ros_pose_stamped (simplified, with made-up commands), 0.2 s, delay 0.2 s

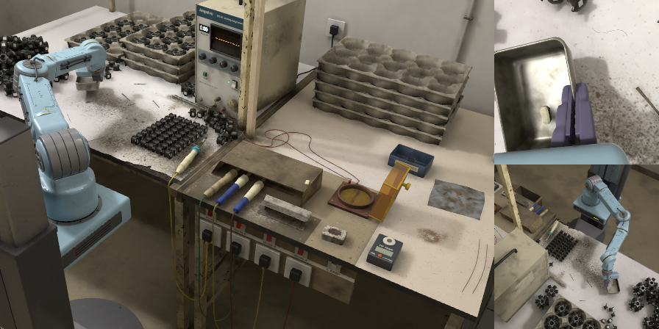R 684 468 63, 47 36 -81, 61 -79 0, 2. Camera -741 -957 1023, 73 38 -57, 50 -87 6
pose: {position: {x: 0.6843, y: 0.4679, z: 0.0634}, orientation: {x: -0.899, y: -0.308, z: -0.295, w: 0.100}}
gripper: {position: 0.0018}

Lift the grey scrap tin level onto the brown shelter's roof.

pose: {position: {x: 0.6842, y: 0.4680, z: 0.0896}, orientation: {x: -0.899, y: -0.307, z: -0.295, w: 0.101}}
gripper: {position: 0.0000}
